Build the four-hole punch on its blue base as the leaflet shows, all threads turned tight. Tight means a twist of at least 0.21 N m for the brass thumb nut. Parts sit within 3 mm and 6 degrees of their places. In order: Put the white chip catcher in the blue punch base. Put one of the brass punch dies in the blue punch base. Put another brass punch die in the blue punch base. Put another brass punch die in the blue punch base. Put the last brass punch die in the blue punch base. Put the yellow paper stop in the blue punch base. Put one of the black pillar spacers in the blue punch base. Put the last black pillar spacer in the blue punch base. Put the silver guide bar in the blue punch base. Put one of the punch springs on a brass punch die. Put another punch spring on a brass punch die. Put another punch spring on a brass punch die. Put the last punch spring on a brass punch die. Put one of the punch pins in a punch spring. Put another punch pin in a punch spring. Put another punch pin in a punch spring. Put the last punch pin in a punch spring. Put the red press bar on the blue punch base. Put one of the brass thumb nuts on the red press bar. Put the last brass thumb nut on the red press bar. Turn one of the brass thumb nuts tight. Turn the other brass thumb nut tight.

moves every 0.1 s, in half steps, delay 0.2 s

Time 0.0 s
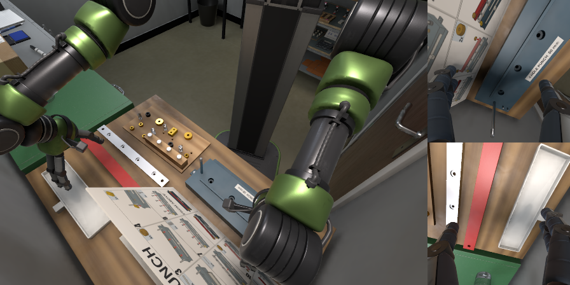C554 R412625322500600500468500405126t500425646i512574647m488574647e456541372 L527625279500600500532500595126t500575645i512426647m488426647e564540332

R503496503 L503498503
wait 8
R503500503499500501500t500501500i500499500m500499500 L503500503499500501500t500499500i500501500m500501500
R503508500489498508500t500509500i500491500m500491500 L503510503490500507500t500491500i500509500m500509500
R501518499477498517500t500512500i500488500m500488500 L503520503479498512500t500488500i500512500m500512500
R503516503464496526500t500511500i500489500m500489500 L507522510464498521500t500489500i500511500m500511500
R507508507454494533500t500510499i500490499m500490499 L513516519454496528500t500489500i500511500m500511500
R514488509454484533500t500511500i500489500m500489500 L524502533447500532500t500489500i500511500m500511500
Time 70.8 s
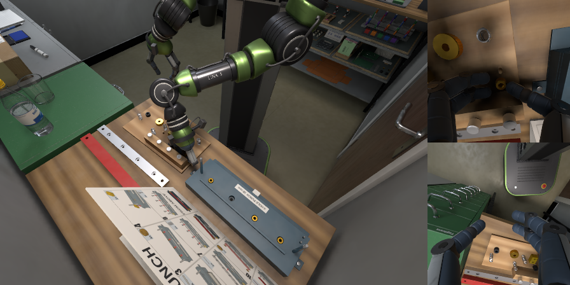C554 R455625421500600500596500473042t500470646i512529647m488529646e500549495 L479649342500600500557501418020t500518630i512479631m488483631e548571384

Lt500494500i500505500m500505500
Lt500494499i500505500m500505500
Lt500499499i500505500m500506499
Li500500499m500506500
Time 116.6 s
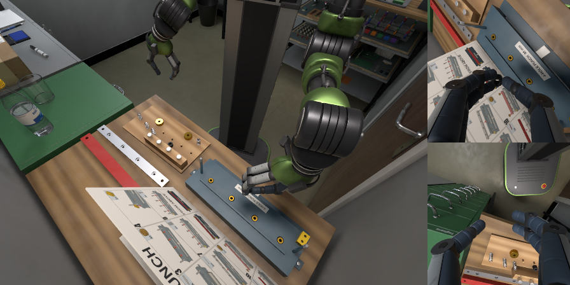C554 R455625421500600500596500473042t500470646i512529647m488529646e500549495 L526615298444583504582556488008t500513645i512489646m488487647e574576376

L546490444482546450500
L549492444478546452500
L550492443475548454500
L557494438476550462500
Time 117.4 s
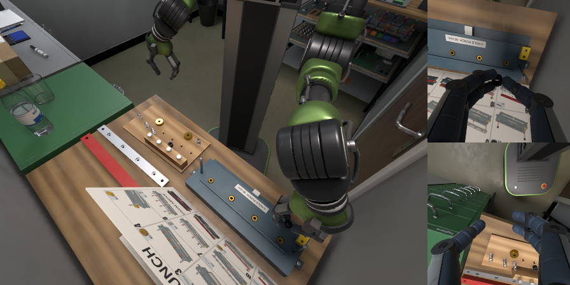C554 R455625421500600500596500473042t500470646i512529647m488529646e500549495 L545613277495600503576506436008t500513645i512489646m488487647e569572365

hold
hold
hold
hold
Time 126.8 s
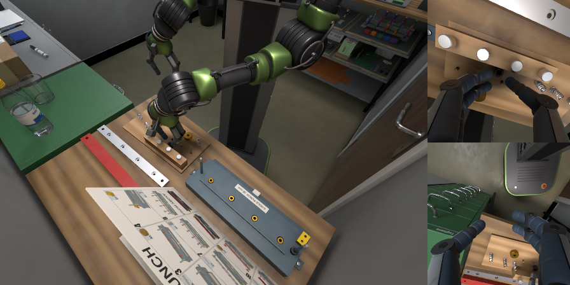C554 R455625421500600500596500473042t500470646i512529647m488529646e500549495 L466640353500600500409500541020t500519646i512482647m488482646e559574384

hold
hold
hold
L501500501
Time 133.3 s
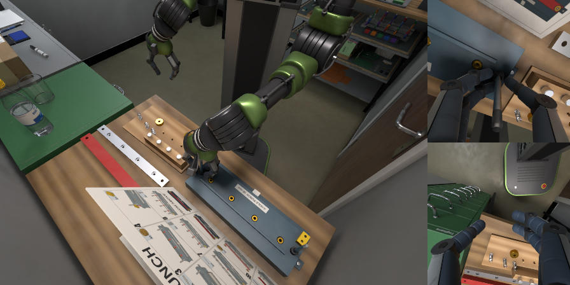C554 R455625421500600500596500473042t500470646i512529647m488529646e500549495 L494638324500600500406500534014t500518646i512482647m488491646e569576381

hold
hold
Lm500499500
hold
hold
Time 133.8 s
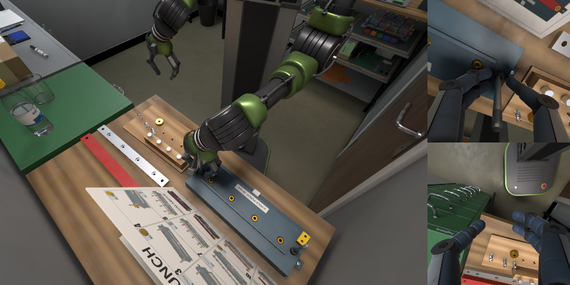C554 R455625421500600500596500473042t500470646i512529647m488529646e500549495 L494638324500600500406500534022t500520646i512481647m488481647e569576381

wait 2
L503484500
L503468500
L501446501
L501428501
L500416500
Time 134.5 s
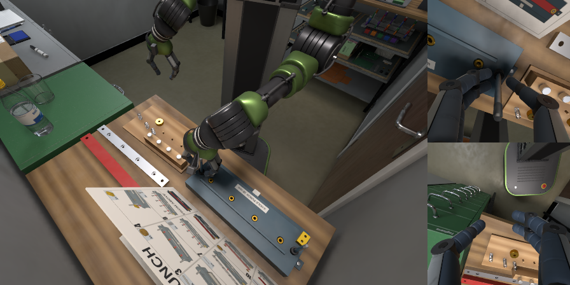C554 R455625421500600500596500473042t500470646i512529647m488529646e500549495 L494635324500600500406500534022t500520646i512481647m488481647e569576381

L500414500
L500424500
L501440501
L501462501
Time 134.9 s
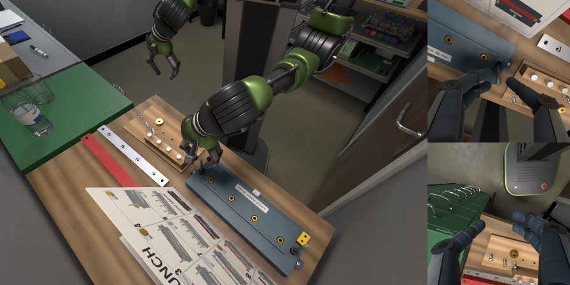C554 R455625421500600500596500473042t500470646i512529647m488529646e500549495 L494622324500600500406500534022t500520646i512481647m488481647e569576381

hold
hold
hold
hold
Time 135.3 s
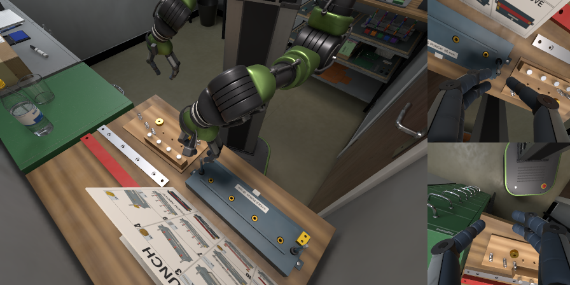C554 R455625421500600500596500473042t500470646i512529647m488529646e500549495 L494616324500600500406500534022t500520646i512481647m488481647e568576380

R501498501 L501498501
R501490501e507490499 L501488501e500490500
R501472501e507474499 L501472501e500474500
R501456501e504458499 L501456501e500458500
R501444501e503448500 L501446501e500448500
R501446501e500446500 L501446501e500446500
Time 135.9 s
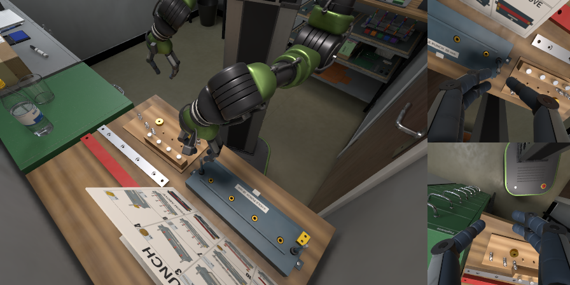C554 R455624421500600500596500473042t500470646i512529647m488529646e501548495 L494614324500600500406500534022t500520646i512481647m488481647e568574380

R501456501e501454499 L501456501e501454501
hold
hold
hold
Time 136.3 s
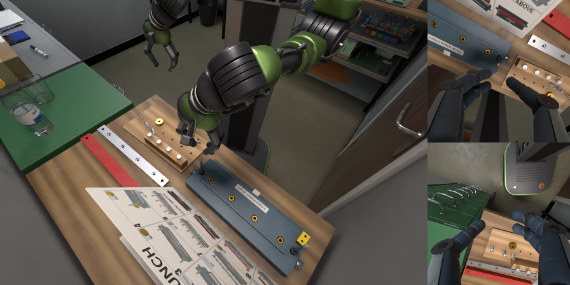C554 R455615421500600500596500473042t500470646i512529647m488529646e501539495 L494606324500600500406500534022t500520646i512481647m488481647e568566380

hold
R496498482500492500500t500499500i500501500 L520502509500512500500
R491500462500484500500 L541506519500522500500
R482506430500472503500 L570520532500528500500
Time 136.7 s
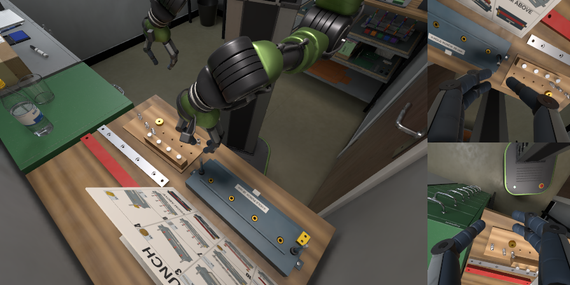C554 R455614421500600500596500473042t500470646i512529647m488529646e501538495 L494605324500600500406500534022t500520646i512481647m488481647e568565380

R477516405499460504500 L594534542500526497500
R474524388496452504500 L610544549500514497500
R475528379496446504500 L618548552499496499500
R475530377494442503500 L621550555499474499500
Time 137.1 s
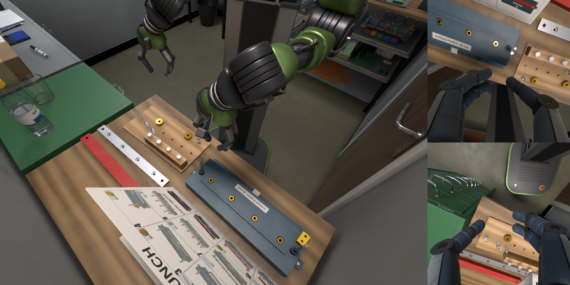C554 R452616409499600500599501489043t500469646i512530647m488529646e497544490 L505608329501600500412501547022t500520646i512481647m488481647e573566385

R475530374496440501500 L622550557497460500500
R473530375496442501500 L621550558499458501500
R470530375496442501500 L612550558500466503500
R468528375497444500500 L593546549
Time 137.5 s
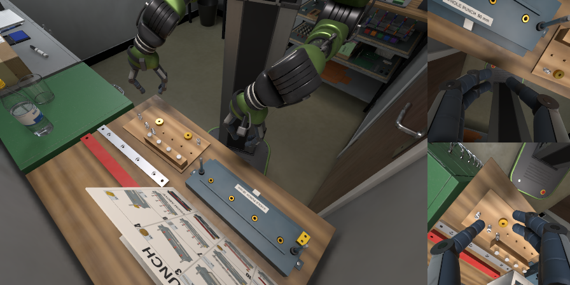C554 R447621389498600497598502522043t500469646i512530647m488529646e492553478 L525617338501600499406501535022t500520646i512481647m488481647e586567402

R465526375499444499500 L569540539500494500500
R459524375501446499500 L541528525
R456522375501448499500 L520514512500502500500
R452520376503450500500
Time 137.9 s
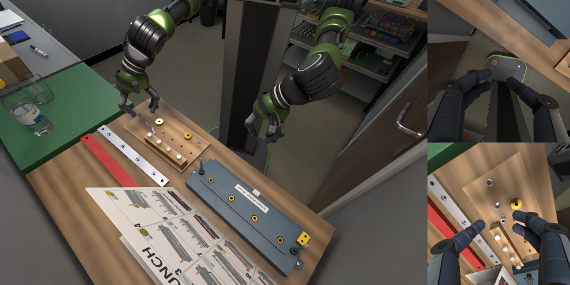C554 R442626369500600496586502551043t500469646i512530647m488529646e489561462 L539624346500600499403500525022t500520646i512481647m488481647e593563418

R453520383504456501500
R460522408503466503500 L501500501
R471522436501476501500
R485516467
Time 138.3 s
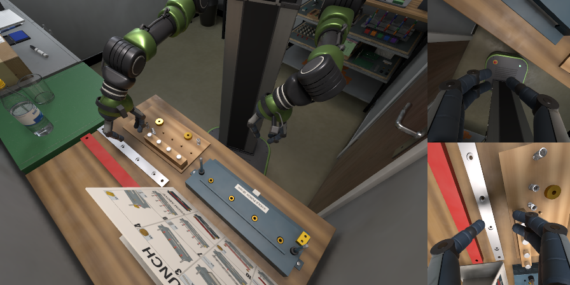C554 R435630349501600499569500572043t500469646i512530647m488529646e483566443 L541625346500600499403500525022t500520646i512481647m488481647e593563421

hold
R499502499
hold
hold
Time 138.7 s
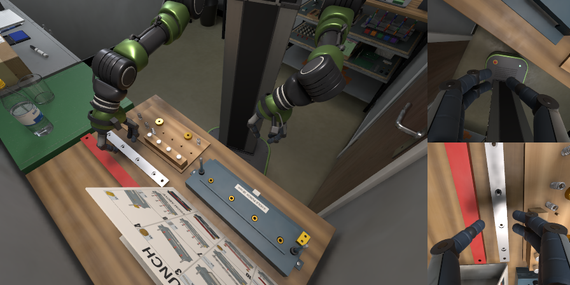C554 R432633343500600500563500578043t500469646i512530647m488529646e479567435 L541625346500600500403500525022t500520646i512481647m488481647e593563421

hold
R501514501
R501532501
R501552501501498501500
R501566501
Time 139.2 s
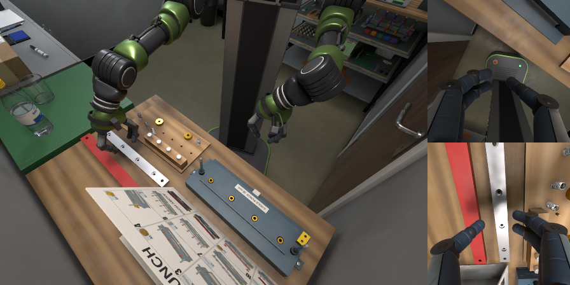C554 R432633343500600500563500578043t500469646i512530647m488529646e479567434 L541625346500600500403500525022t500520646i512481647m488481647e593563421

R501562501
R503552503
R503530503
hold
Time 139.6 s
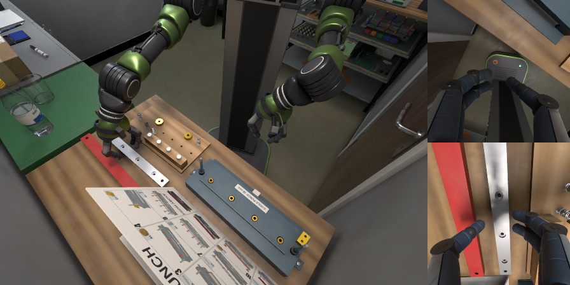C554 R432643343500600500563500578043t500469646i512530647m488529646e478567433 L541625346500600500403500525022t500520646i512481647m488481647e593563421

R500504503
hold
hold
hold
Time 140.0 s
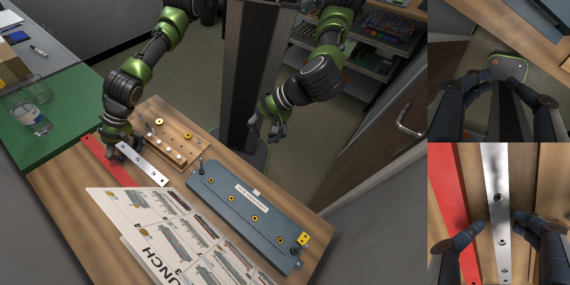C554 R432646343500600500562500578043t500469646i512530647m488529646e478567432 L541625346500600500403500525022t500520646i512481647m488481647e593563421

Rt500506500i500495500m500496501
hold
R501498501t500506500i500495500m500496501
Rt500506500i500495500m500494500
Rt500506500i500494500m500494500
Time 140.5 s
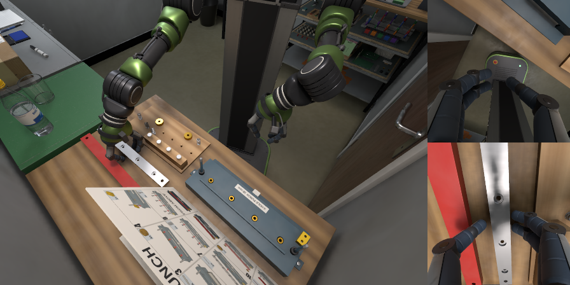C554 R432647343500600500562500578037t500473646i512527647m488527647e478567432 L541625346500600500403500525022t500520646i512481647m488481647e593563421

Rt500506500i500499500m500498500
Rt500503500
Rt500517493i500486496m500485495
Rt500532482i500472489m500471488
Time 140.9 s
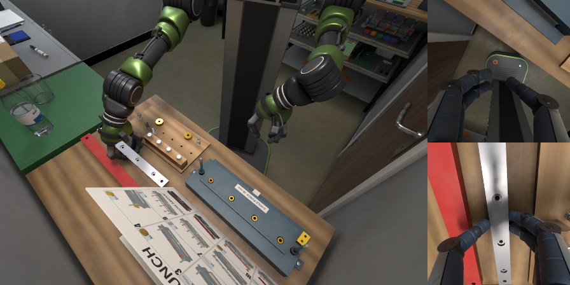C554 R432647343500600500562500578028t500479646i512524647m488524647e478567432 L541625346500600500403500525022t500520646i512481647m488481647e593563421

Rt500542470i500462481m500462480
R501490501t500540472
R501476501i500462481m500461480
R503458500t500538475
R508444500500496500500
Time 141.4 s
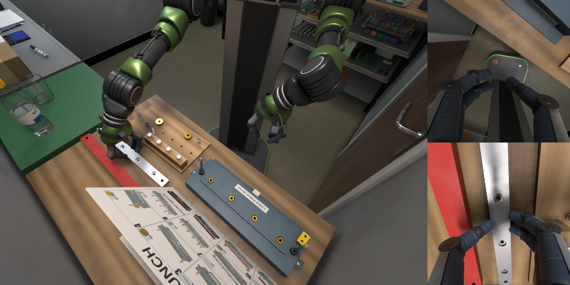C554 R432647343500600500563500578022t500483644i512523647m488523647e478567432 L541625346500600500403500525022t500520646i512481647m488481647e593563421

R528430495500488500500
R557420487500478500500
R582418473500476500500
R599422459501480499500
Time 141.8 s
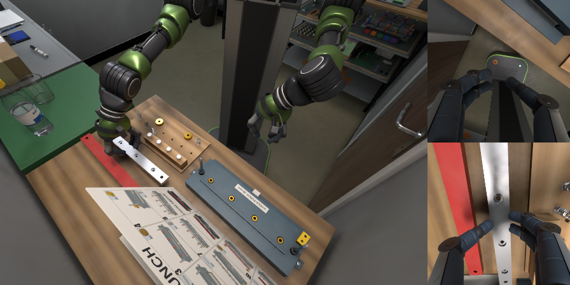C554 R433639342500600500561500579022t500483644i512523647m488522647e479567434 L541625346500600500403500525022t500520646i512481647m488481647e593563421

R610430449
R612438441
R615444435501504499500
R617450431501510499500
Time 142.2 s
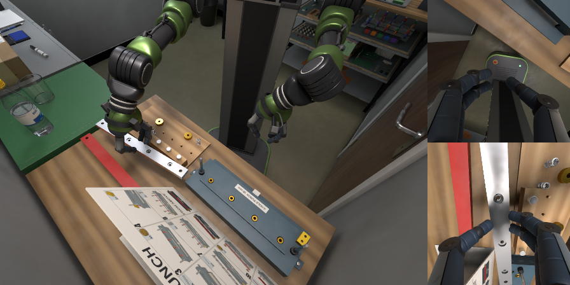C554 R448627337500600501551499586022t500483644i512523647m488522647e479567435 L541625346500600500403500525022t500520646i512481647m488481647e593563421

R615456429501514499500
R617460428500516497500
R618464429500516497500
R621466429500516497500
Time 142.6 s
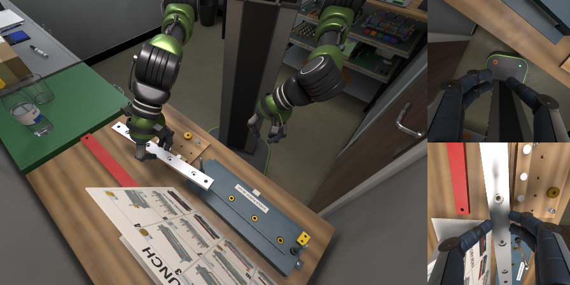C554 R466619325500600502554499584022t500483644i512523647m488522647e477567426 L541625346500600500403500525022t500520646i512481647m488481647e593563421

R620468431501516499500
R621472432501516499500
R622476434501512499500
R625480436501510499500t500538476i500461480m500461479
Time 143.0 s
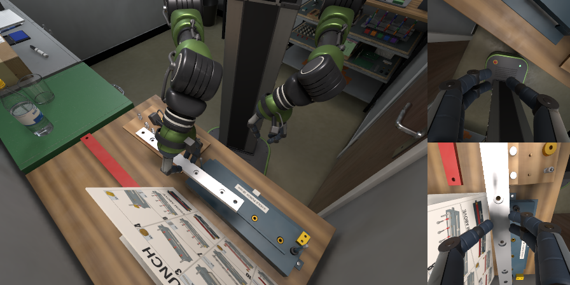C554 R483614315501600502561498579022t500483644i512523647m488522647e481565411 L541625346500600500403500525022t500520646i512481647m488481647e593563421

R627486441
R628492442
R612502452
R585514467499498499500
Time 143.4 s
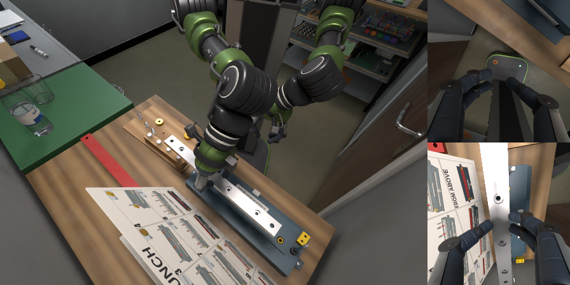C554 R506611303502600503567497574022t500483644i512523647m488522647e489559396 L541625346500600500403500525022t500520646i512481647m488481647e593563421

R553518482
R527512493
hold
hold
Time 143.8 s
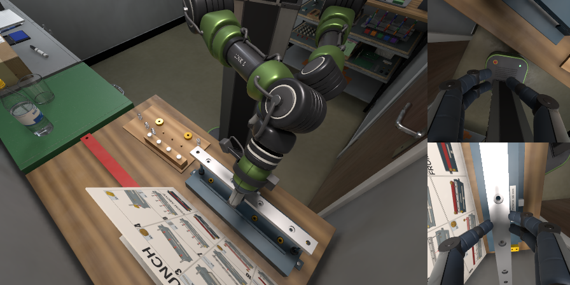C554 R522613296502600503566496575022t500483644i512523647m488522647e497553386 L541625346500600500403500525022t500520646i512481647m488481647e593563421

hold
hold
R499498501501500499500
R497498503
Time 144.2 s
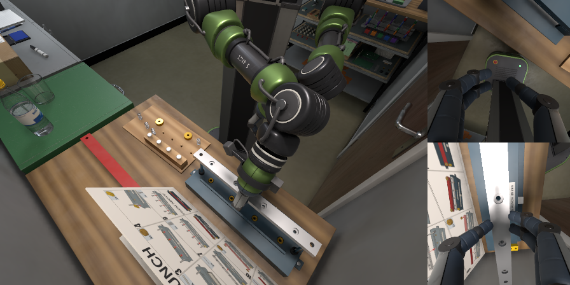C554 R523614295502600503566496575022t500483644i512523647m488522647e498553386 L541625346500600500403500525022t500520646i512481647m488481647e593563421

R496500504503500497500
Rt500537477i500461479
R496502504503500497500
R497506503
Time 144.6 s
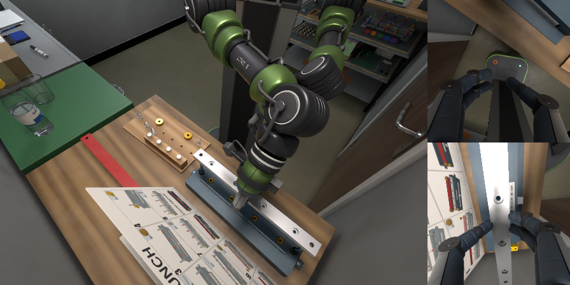C554 R523614295503600504566495575022t500483644i512523647m488522647e498553385 L541625346500600500403500525022t500520646i512481647m488481647e593563421

R499508501
R500510503
R500510503
R499510504
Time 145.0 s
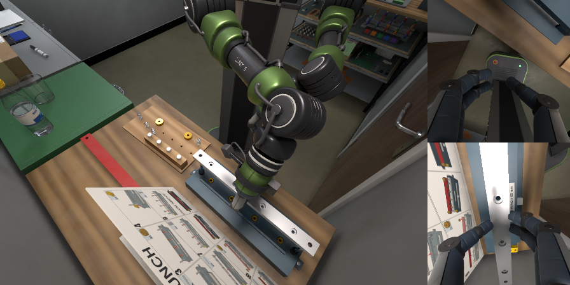C554 R523616295504600505566494575022t500483644i512523647m488522647e498552385 L541625346500600500403500525022t500520646i512481647m488481647e593563421

hold
hold
hold
hold
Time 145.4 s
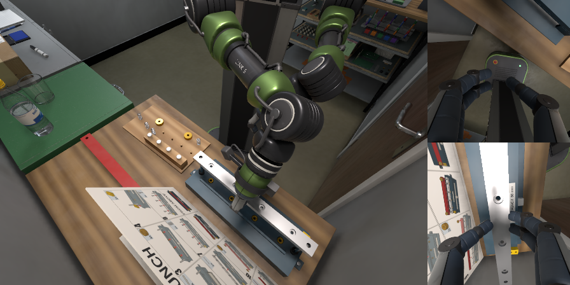C554 R523618296504600505566494575022t500483644i512523647m488522647e498552385 L541625346500600500403500525022t500520646i512481647m488481647e593563421

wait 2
R499502501
R499506501
R499508501
R500510503
R500510503
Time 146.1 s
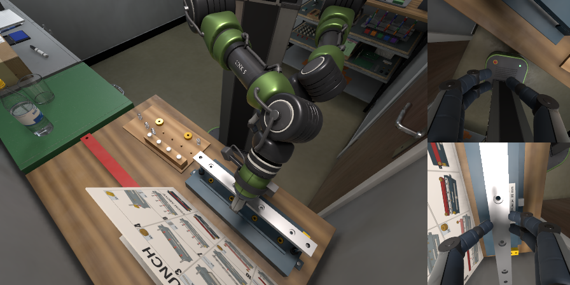C554 R522619296504600505566494575022t500483644i512523647m488522647e498552385 L541625346500600500403500525022t500520646i512481647m488481647e593563421

R500508503
Rt500537478m500460478
hold
hold
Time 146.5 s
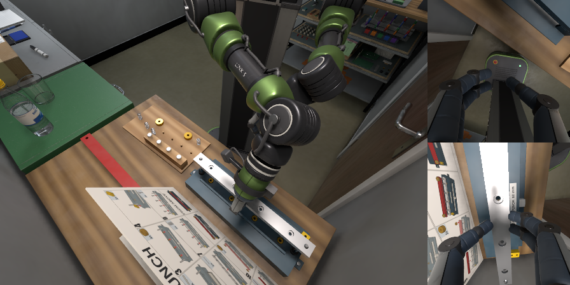C554 R523621296504600505566494575022t500483644i512523647m488522647e498552384 L541625346500600500403500525022t500520646i512481647m488481647e593563421

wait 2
R499494501
hold
R501494501
hold
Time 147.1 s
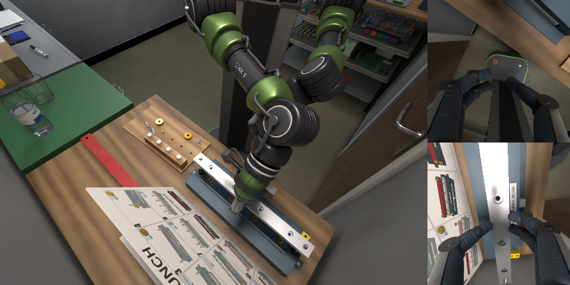C554 R523621296504600505566494575022t500482644i512522646m488522647e498552384 L541625346500600500403500525022t500520646i512481647m488481647e593563421

R501496504
hold
R499498504
hold
R496498504
R496496501
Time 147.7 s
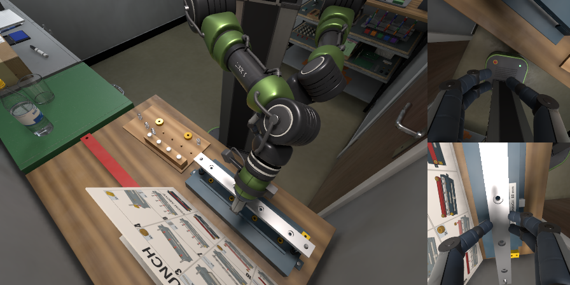C554 R523621296504600505566494575022t500482644i512522646m488522647e498552385 L541625346500600500403500525022t500520646i512481647m488481647e593563421

hold
R499496499
hold
R500496500
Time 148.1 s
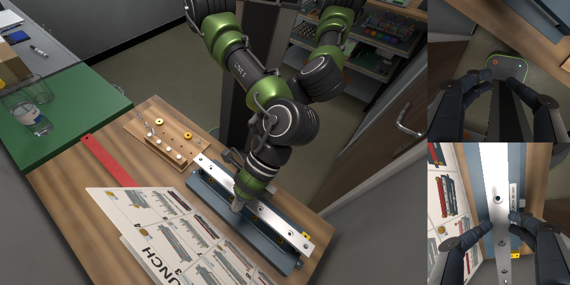C554 R522621296504600505566493575022t500482644i512522646m488522647e498552385 L541625346500600500403500525022t500520646i512481647m488481647e593563421

R500496503
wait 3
R499498504
hold
hold
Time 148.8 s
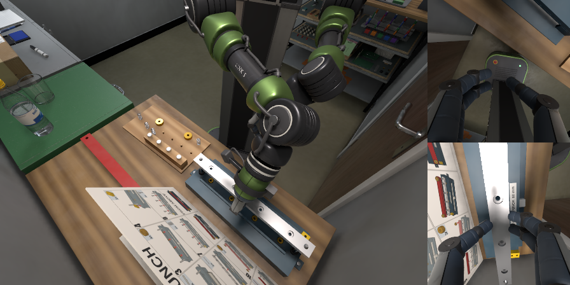C554 R523621296504600505566494575022t500482644i512522646m488522647e498552384 L541625346500600500403500525022t500520646i512481647m488481647e593563421

hold
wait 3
R497508503
R497522503
R499534501t500537479i500461478
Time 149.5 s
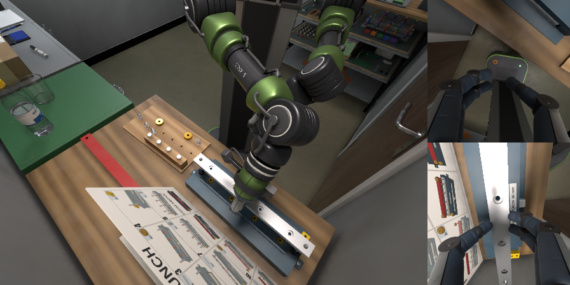C554 R523621296504600505566494575022t500482644i512522646m488522647e498552385 L541625346500600500403500525022t500520646i512481647m488481647e593563421

R500542503
R499546501
R499546501
R499540501
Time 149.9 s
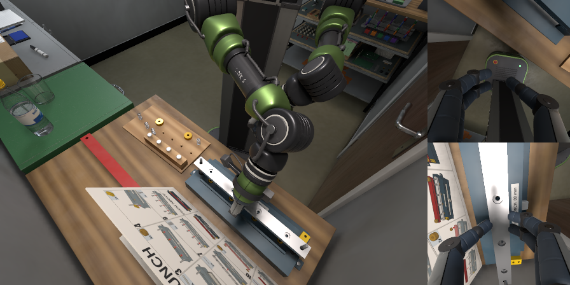C554 R523627296504600505566493575023t500481645i512521646m488521646e498551384 L541625346500600500403500525022t500520646i512481647m488481647e593563421

R497532503
R497522503
Rt500539477i500463480m500462479
hold
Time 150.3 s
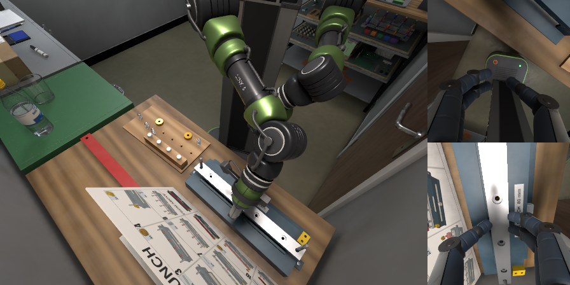C554 R523634296504600506566493575023t500481645i512521646m488521646e499550382 L541625346500600500403500525022t500520646i512481647m488481647e593563421

hold
hold
R499500501t500521491i500479492m500479492
Rt500501500i500499500m500499500
Rt500498500i500501500m500501500
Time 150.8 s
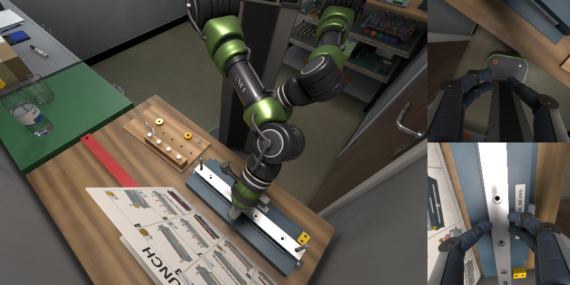C554 R523635296504600505566494575023t500481645i512521646m488521646e499550381 L541625346500600500403500525022t500520646i512481647m488481647e593563421

Rt500497500i500502500m500502500
Rt500497500i500503500m500503500
Rt500491500i500507500m500507500
Ri500508500m500507500
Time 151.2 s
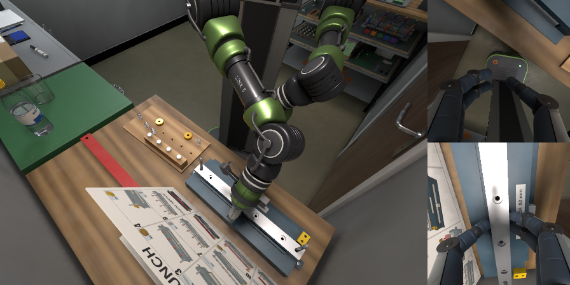C554 R522635296504600505566494575029t500478645i512524646m488524647e499549381 L541625346500600500403500525022t500520646i512481647m488481647e593563421

Rt500493500i500504500m500504500
hold
hold
hold
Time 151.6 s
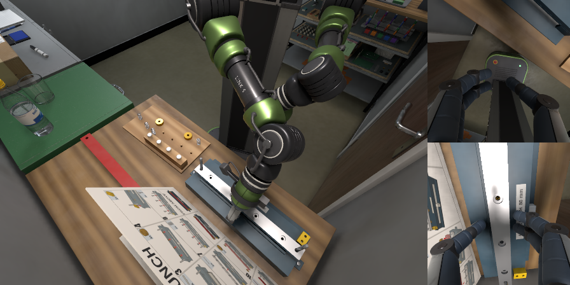C554 R522635296504600505566494575043t500470645i512531647m488530647e499549381 L541625346500600500403500525022t500520646i512481647m488481647e593563421

R499498501
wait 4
R500476503 Lt500497499i500502499m500503499
R499456507 Lt500492497i500506498m500507498
R493438530 Lt500496499i500502499m500503499
R484432561501502501500 Lt500492497i500506498m500506498
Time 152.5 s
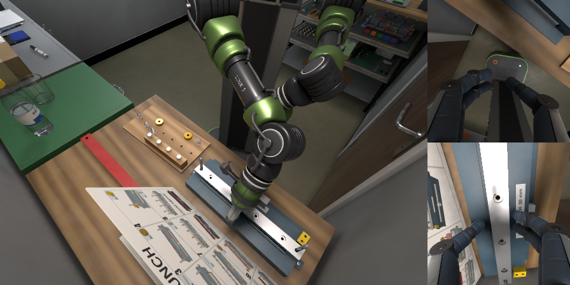C554 R522633296504600505566494575044t500469645i512530647m488530647e499550381 L541625346500600500403500525020t500519645i512482646m488482647e593563421

R472442594503506503500 Lt500503502i500499501m500498501
R462454618503510503500
R453468632504514501500 Lt500505502
R447474638504516501500
